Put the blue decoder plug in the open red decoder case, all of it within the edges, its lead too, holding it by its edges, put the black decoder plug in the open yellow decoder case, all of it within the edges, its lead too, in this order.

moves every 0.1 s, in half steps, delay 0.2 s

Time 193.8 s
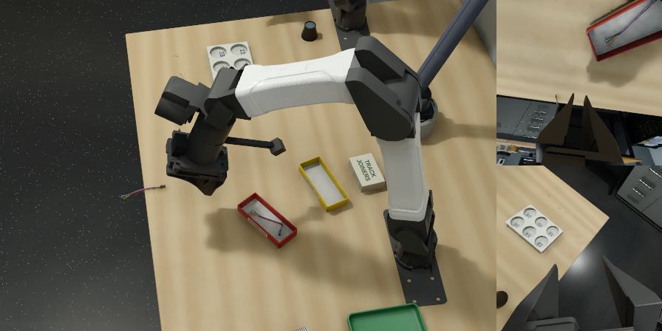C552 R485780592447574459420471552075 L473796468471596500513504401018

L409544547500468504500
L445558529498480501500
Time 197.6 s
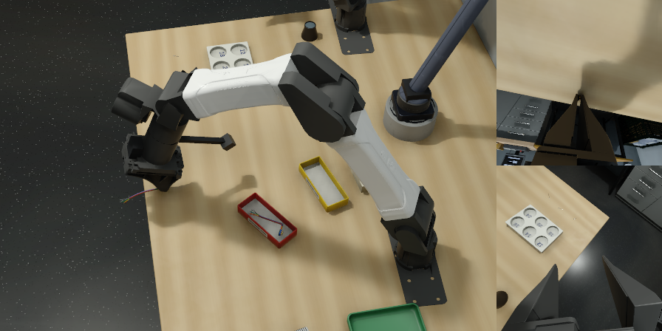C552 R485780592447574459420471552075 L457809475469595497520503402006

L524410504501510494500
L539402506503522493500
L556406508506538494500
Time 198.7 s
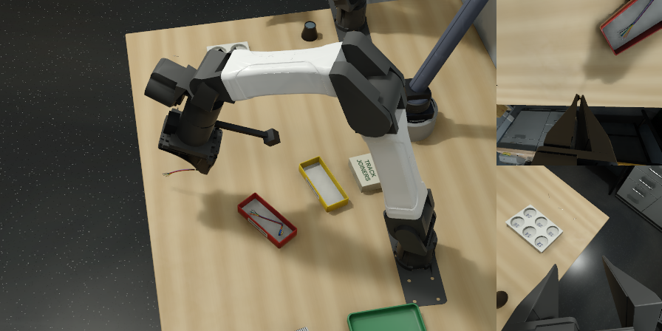C552 R485780592447574459420471552075 L483794474481597513478508403006

L690486491526590482500
L689484490527590483500
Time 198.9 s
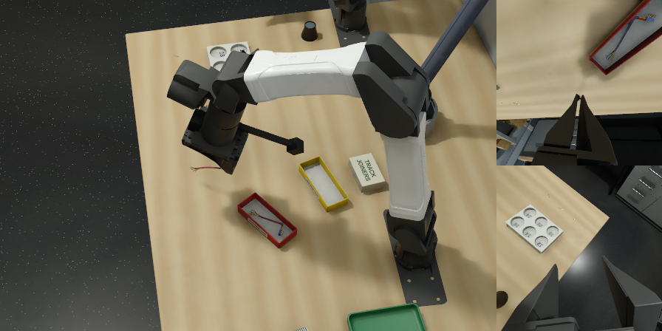C552 R485780592447574459420471552075 L491793474485597518465512407006

L684484490530586484500
L676486488530582484500
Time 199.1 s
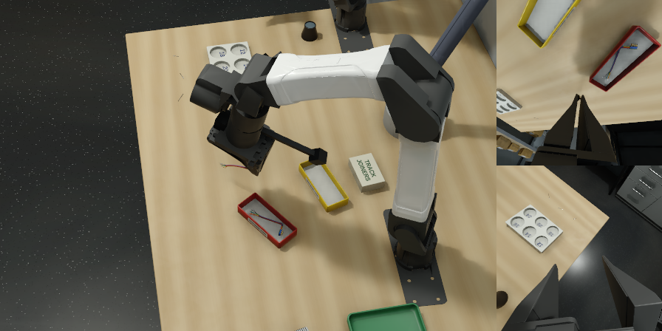C552 R485780592447574459420471552075 L506793472495597525446519418006

L655492489527570486500
L629498491522556486500
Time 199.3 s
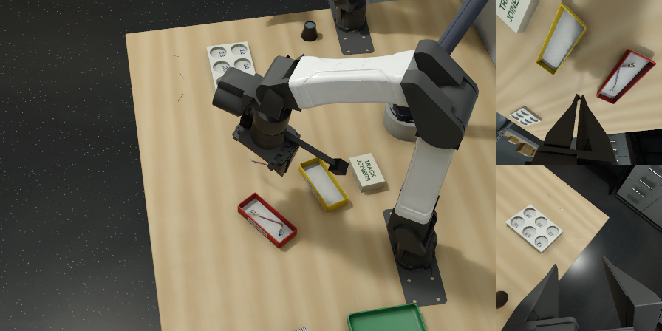C552 R485780592447574459420471552075 L517792472502595531434524429006

L586508499517540494500
L548514506513524499500
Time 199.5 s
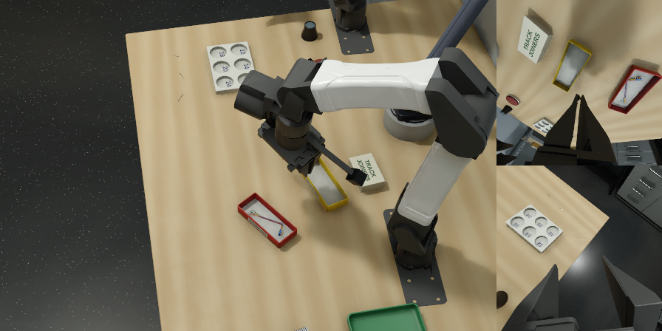C552 R485780592447574459420471552075 L525791471507594534426528438006

L523514507
hold
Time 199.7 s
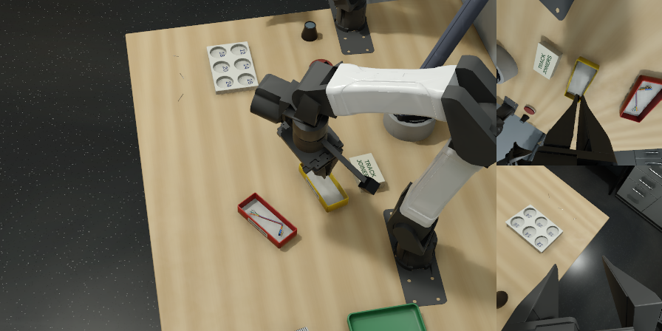C552 R485780592447574459420471552075 L532791470513592536421532448006

hold
hold
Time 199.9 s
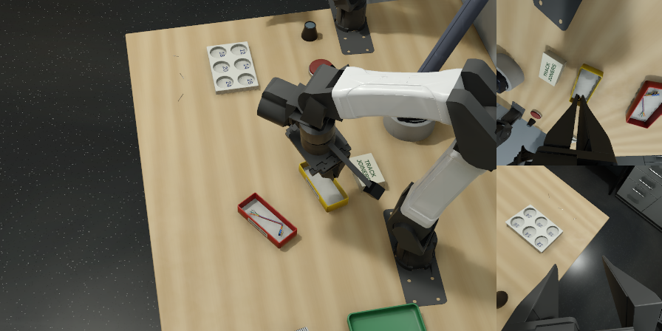C552 R485780592447574459420471552075 L535793470516591537420534451006

hold
hold
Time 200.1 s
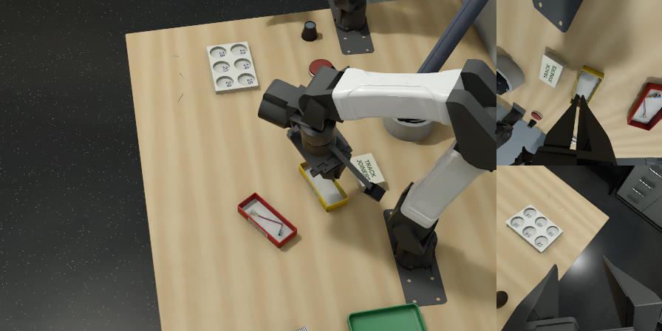C552 R485780592447574459420471552075 L535793470516591538419534452006

hold
L497510499501502502500
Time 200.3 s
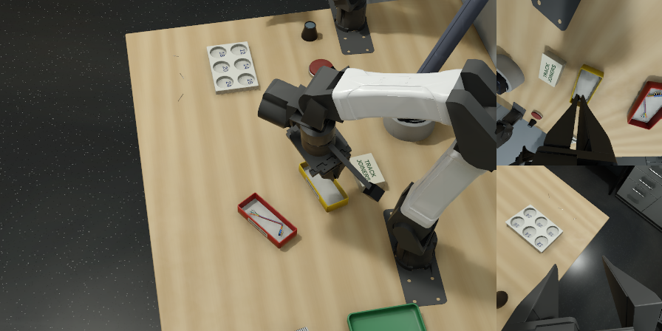C552 R485780592447574459420471552075 L534793470515591538419534452006

L493520493498502501500
L492530486497500499500
L492540484
L492550484496500500500
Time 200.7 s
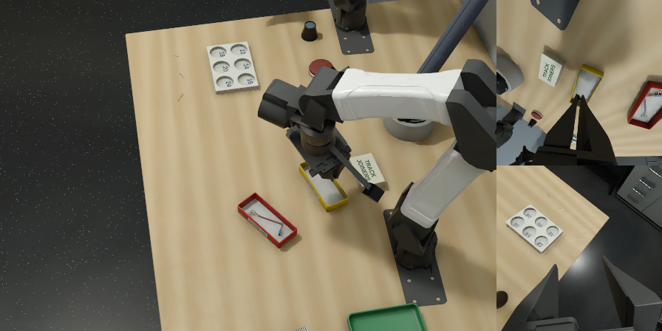C552 R485780592447574459420471552075 L534794470515591538419533452006

L493558488
L493560493498500501500
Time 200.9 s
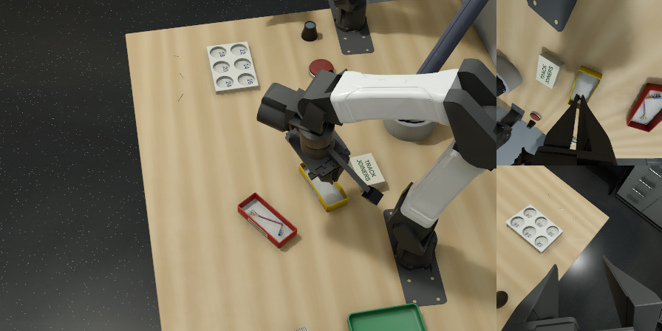C552 R485780592447574459420471552075 L534796469516591537420534451006

L493562497499498503500
L496556498500496500500
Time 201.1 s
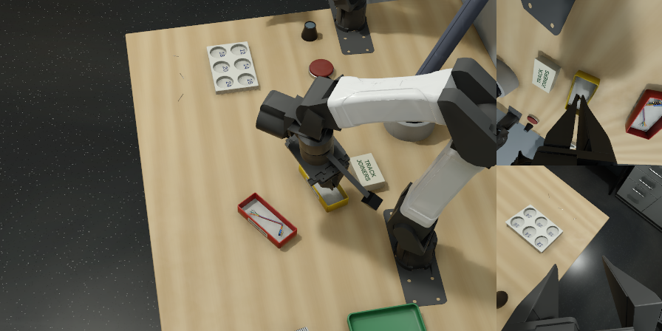C552 R485780592447574459420471552075 L534799469516592537420534451006

L499550498
L501538497500496500500
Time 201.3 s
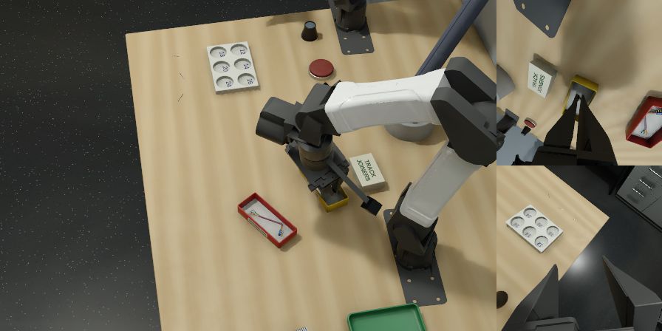C552 R485780592447574459420471552075 L535803469517591537420534451006

L502528496499496498500
hold
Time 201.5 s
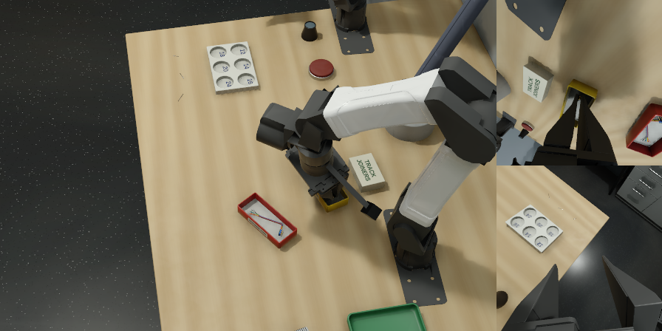C552 R485780592447574459420471552075 L535805468517591537420534450006

hold
L501514497499498498506
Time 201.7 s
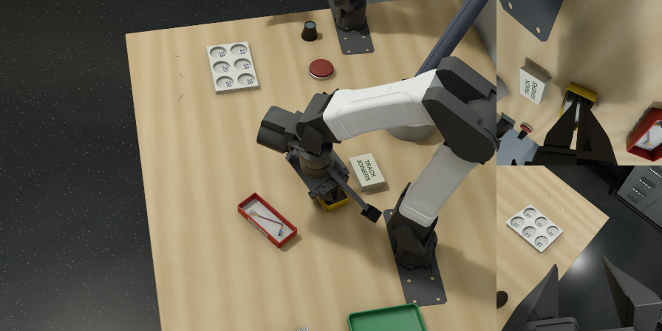C552 R485780592447574459420471552075 L535806468517591537420534450006

hold
hold
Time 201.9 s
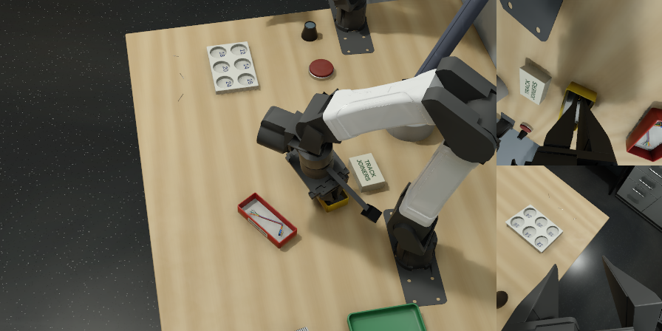C552 R485780592447574459420471552075 L535806469517591537421535450012

hold
L499510494
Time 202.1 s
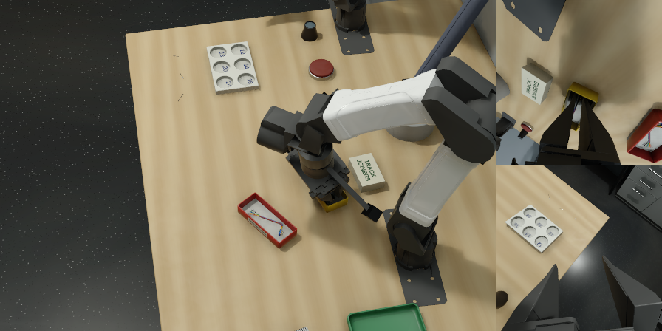C552 R485780592447574459420471552075 L535806469517591537421535450012

L500490493
L502466492
L498442485493494500500
L492418479489486505500
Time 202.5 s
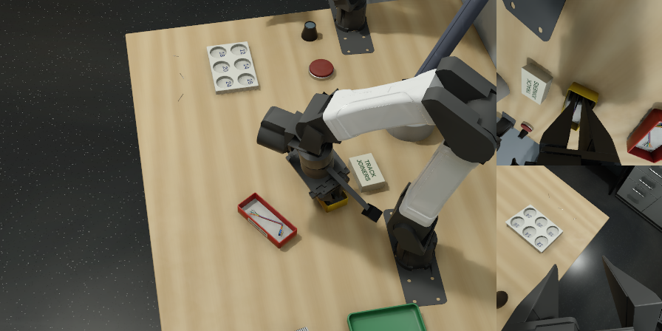C552 R485780592447574459420471552075 L535806469517591537421535450012

L470398474486476516500
L454388467483466527532
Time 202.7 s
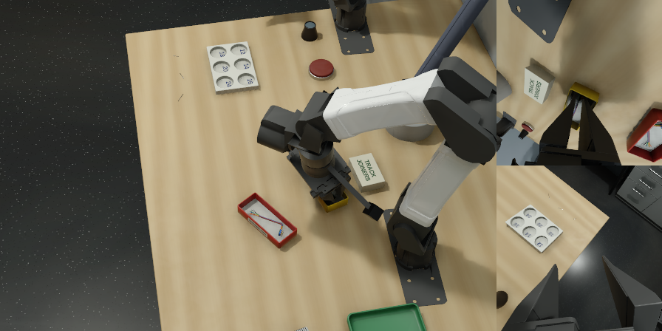C552 R485780592447574459420471552075 L535802468517591537421535449012

L446386463480460533500
L441390461480458536531
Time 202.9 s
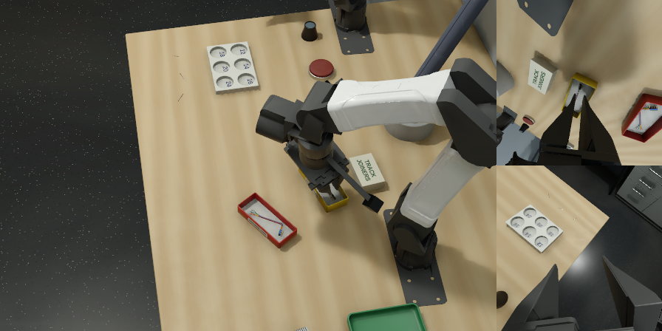C552 R485780592447574459420471552075 L533797468513592537421532447012

L448408469484464531500
L458428477487472525500
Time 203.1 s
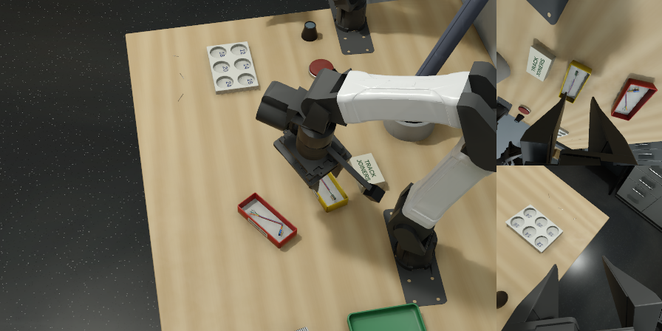C552 R485780592447574459420471552075 L528788466500594534424522439050

L473454483491480515500
hold
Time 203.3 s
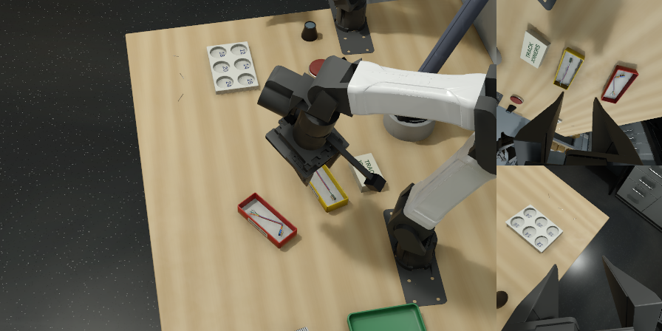C552 R485780592447574459420471552075 L524782464490594532427515433050

L494484490496492505500
hold
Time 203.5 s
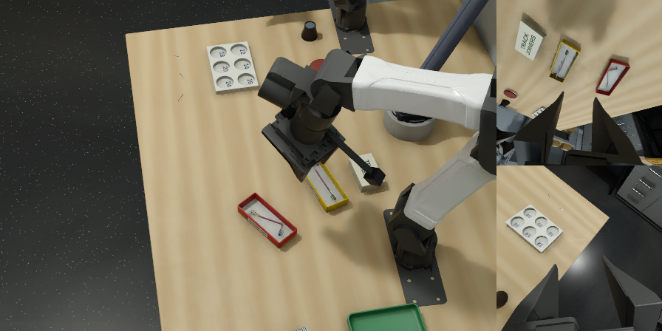C552 R485780592447574459420471552075 L523781464487595530429512431050

hold
hold
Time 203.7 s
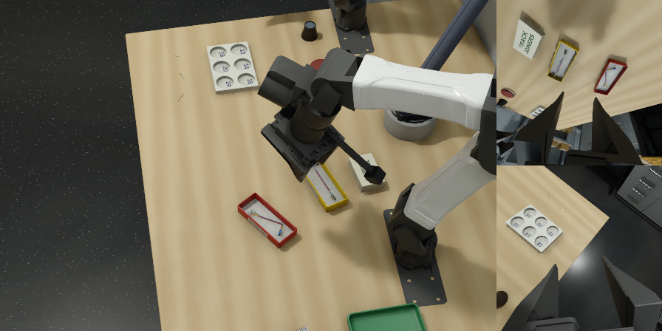C552 R485780592447574459420471552075 L523781463487595529429511430050

hold
hold
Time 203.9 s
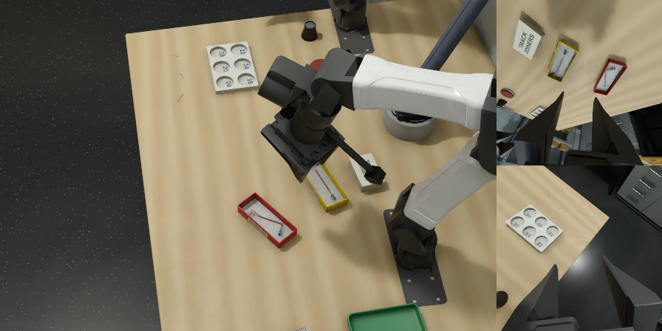C552 R485780592447574459420471552075 L523781463487595529429511430050

hold
hold
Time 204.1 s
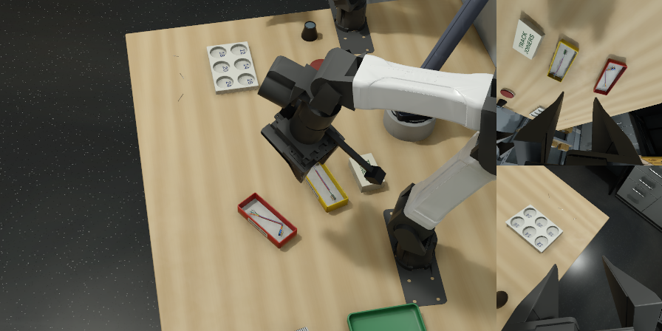C552 R485780592447574459420471552075 L523781463487595529429511430050

hold
hold
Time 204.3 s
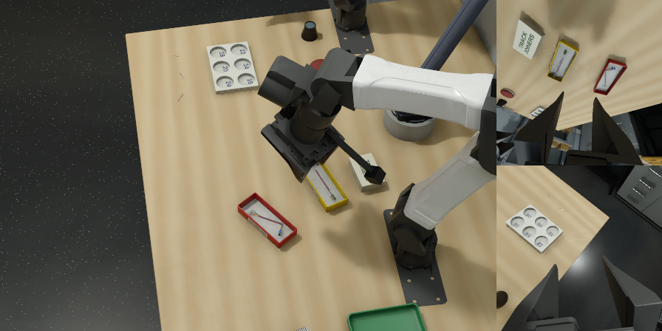C552 R485780592447574459420471552075 L523781463487595529429511430050

hold
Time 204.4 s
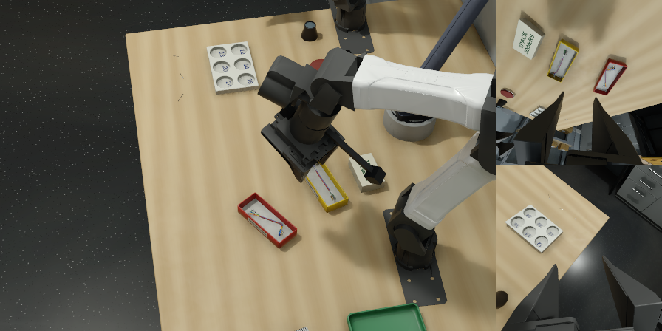C552 R485780592447574459420471552075 L523781463487595529429511430050

hold
hold
L498488497
done
